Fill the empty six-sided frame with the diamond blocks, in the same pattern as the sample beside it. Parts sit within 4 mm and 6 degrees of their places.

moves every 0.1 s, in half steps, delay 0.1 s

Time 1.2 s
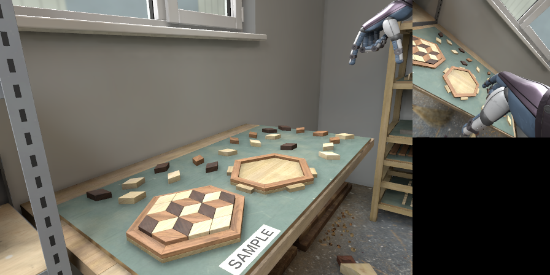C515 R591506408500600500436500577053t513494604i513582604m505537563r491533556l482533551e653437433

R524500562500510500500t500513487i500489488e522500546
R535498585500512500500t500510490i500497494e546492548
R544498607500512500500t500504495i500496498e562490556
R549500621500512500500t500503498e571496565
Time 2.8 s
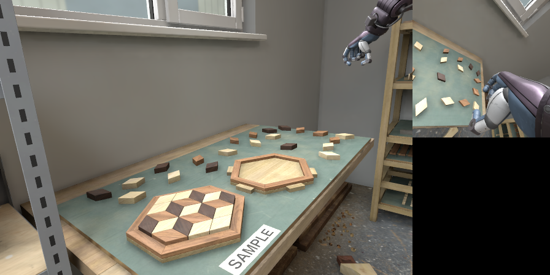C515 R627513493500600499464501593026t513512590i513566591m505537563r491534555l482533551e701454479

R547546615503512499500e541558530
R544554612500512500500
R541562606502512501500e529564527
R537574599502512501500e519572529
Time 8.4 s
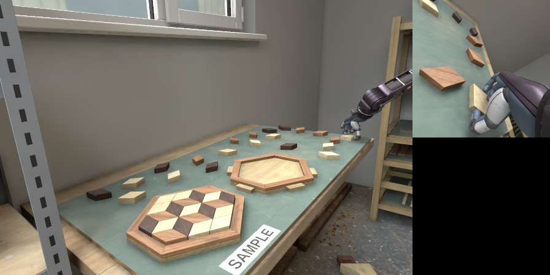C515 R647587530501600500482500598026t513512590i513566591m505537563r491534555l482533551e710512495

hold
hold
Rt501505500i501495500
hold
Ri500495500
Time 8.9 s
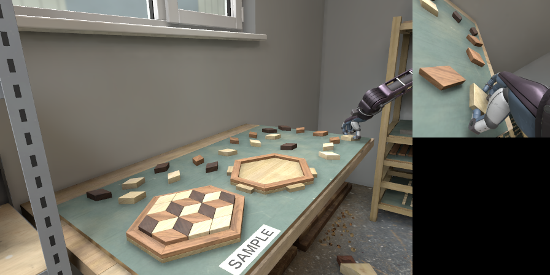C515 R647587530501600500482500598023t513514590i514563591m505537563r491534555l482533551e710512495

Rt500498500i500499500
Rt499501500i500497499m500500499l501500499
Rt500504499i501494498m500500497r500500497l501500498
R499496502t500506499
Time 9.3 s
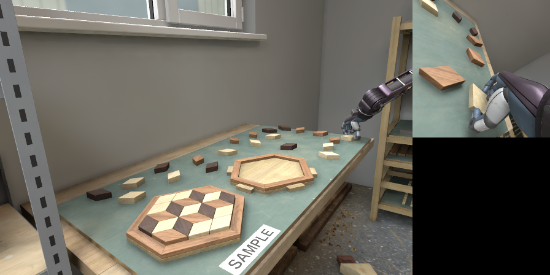C515 R647587530501600500482500598022t513515591i514562591m505537562r491534555l482533550e710512495

R499482502t500506498i501493498m500500497l501500498
R497462501500494500500t501508498i501493498m500500497r500500498l501500498e520496494
R493442501499486502500r500500498e527484491
R473430496499476502500m500500497r500500498l500500498e516478494
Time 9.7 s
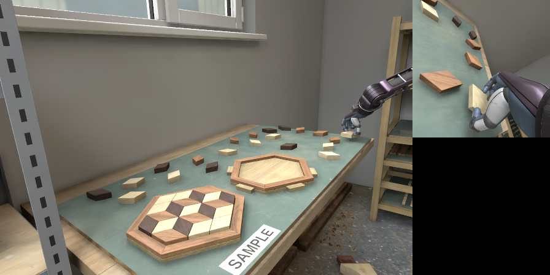C515 R647582530501600500479500598021t514516591i514561591m505537558r492534552l483533547e712511495

R441428490500468500500r500500498l500500498e486466502
R408442483500462500500
R390472479500458500500t500507498m500500498r500500498l500500498
R397494480499462502500
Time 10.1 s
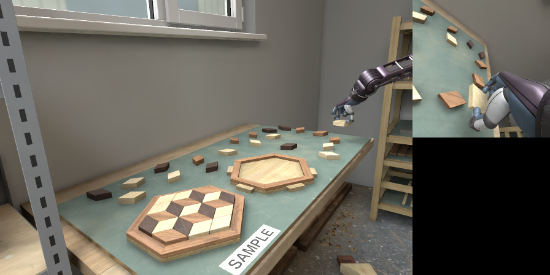C515 R633568527500600501457499590020t514516591i514561591m505537556r492534550l482533545e709505495

R414508481499466502500
R439510489499474502500m500501498r500501499l500501499
R465512494499484502500
R485510499499492502500
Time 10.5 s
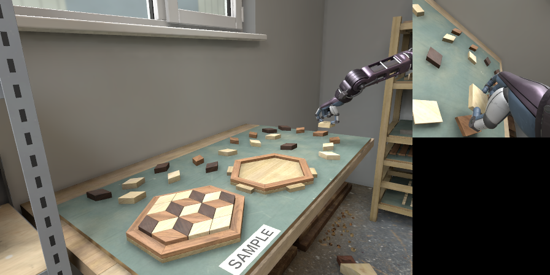C515 R617569523499600500439500579021t514516591i514561591m505537553r492534548l482533544e697505497

hold
Rr500501499l500501499
R501504503
hold
hold
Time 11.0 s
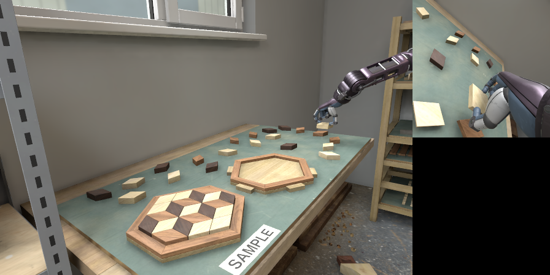C515 R616570523499600500437499578021t514516591i514561591m505538553r492535547l482535543e696506497

hold
B500500503
B502500511
B504499524
B506499538
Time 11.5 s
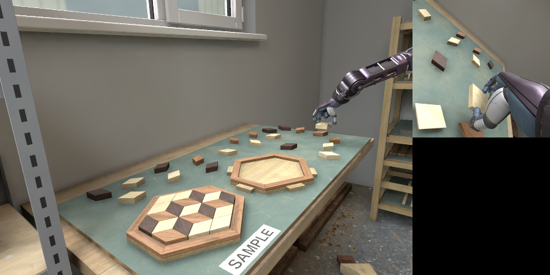C515 R614570522499600500436499577021t514516591i514561591m505538553r492536547l482535543e694506498

B507498549
B509498558
B510497567
B511497573
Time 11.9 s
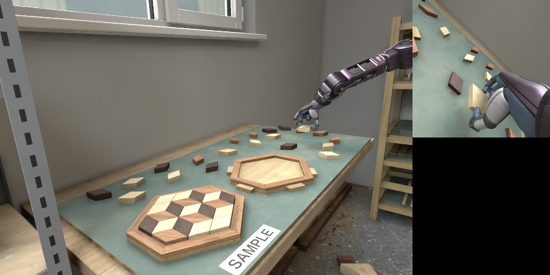C515 R591570515499600500425499566021t514516591i514561591m505538553r492536547l482535543e677506502

B513497579
B513498580
B512498581
B511499577
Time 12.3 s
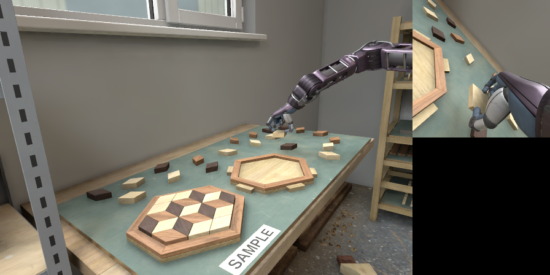C515 R561570498499600499412499548021t514516591i514561591m505538553r492536547l482535543e647506505

B511499574
B510499565
B508499556
B506499546
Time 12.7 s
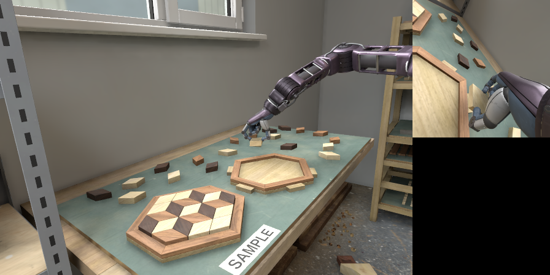C515 R536571478499600499404500529021t514516591i514561591m505538553r492536547l482535543e619506502

B504498535
B503498523
B500498510
hold
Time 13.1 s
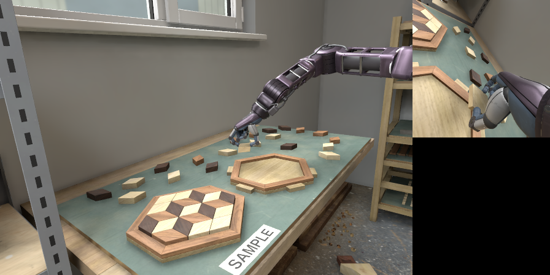C515 R526571466499600499402500520021t514516591i514561591m505538553r492536547l482535543e606505498

hold
hold
hold
R506508501
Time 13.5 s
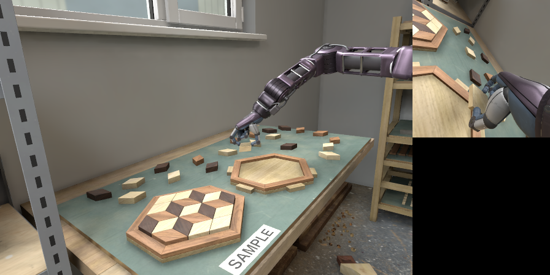C515 R527570466499600499402499520021t514516591i514561591m505538553r492536547l482535543e606505498

R508518502
R508534502
R506542501
R504534500
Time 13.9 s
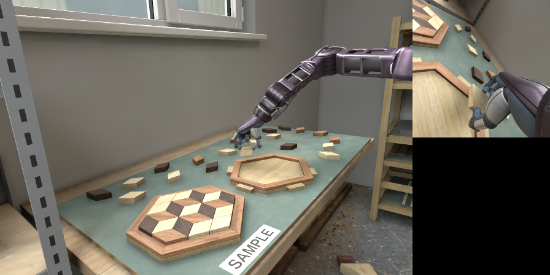C515 R528575467499600499402500520021t514516591i514561591m505538553r492536547l482535543e606507498

R504522500t499507497i501493498r499501500
hold
R504504502
hold
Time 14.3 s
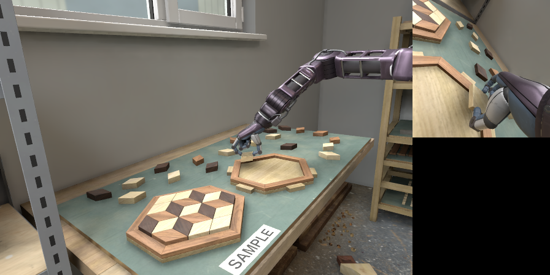C515 R528579466499600499402500520021t513516591i514561592m505538553r491536547l482535543e606510498

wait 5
R504500502
R505498503
R506498501
hold
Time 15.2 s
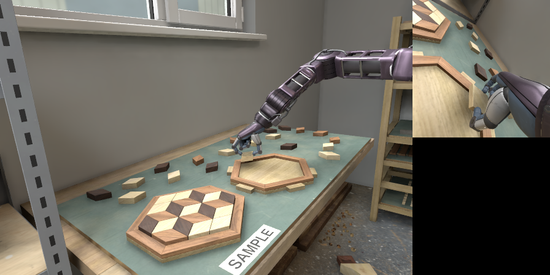C515 R529579467499600499402499520021t513516591i514561592m505538553r491536547l482535543e606510498

hold
hold
R501504503497500501500
R499508502496500500500
R501514503
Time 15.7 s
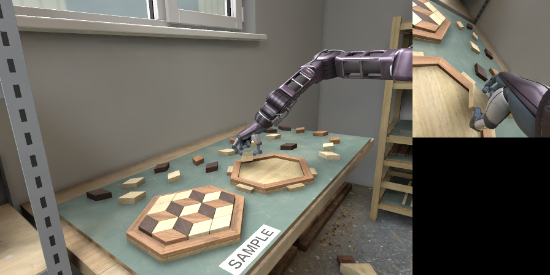C515 R529579466499600498402499520021t513516591i514561592m505538553r491536547l482535543e606510498

R502520501
R502524501
R501522503
R501516503
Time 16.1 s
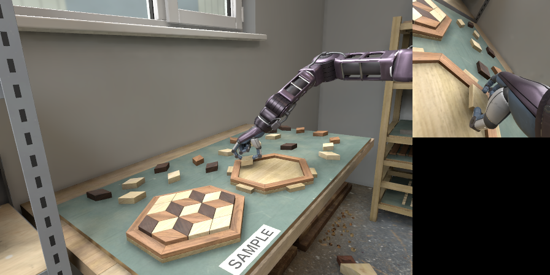C515 R528583466499600497402500520021t513516591i514561592m505538553r491536547l482535543e606512498

R500510504
hold
hold
hold
R501504503t500503499i500496499
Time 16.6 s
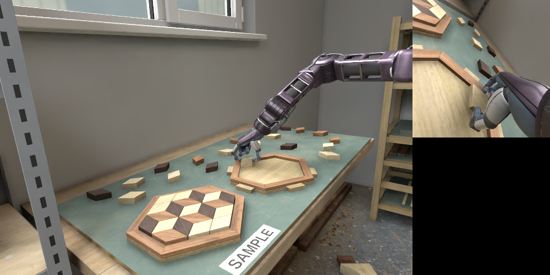C515 R528584467499600497402500520021t513516590i514562592m505538553r491536547l482535543e605513498

Rt500500501i500499500
R502502501t500498500i500502500
R504496502t499495500i499504500
R504486502t499496500
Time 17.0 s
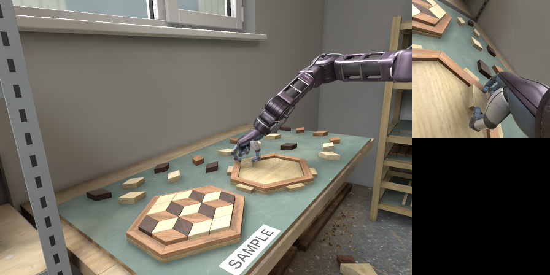C515 R528584467499600497402500520021t513516591i514562592m505538553r491536547l482535543e605513498

R502468501t500498500i500503500m500499502r500500501l500500501
R503446499m500500505r500498503l500499503
R502426501m500500505r500498506l501499505
R504422502m500500505r500499503l500499503
